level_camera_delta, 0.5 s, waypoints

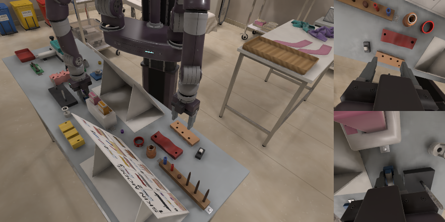R -395 704 811, 0 100 0, -71 0 -70, 25. L 95 586 553, -1 100 0, -77 0 64, 66. Base. Camera 1611, 4 69 72, 100 -6 0

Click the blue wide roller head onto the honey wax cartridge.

R514399483500501500477 L500500500
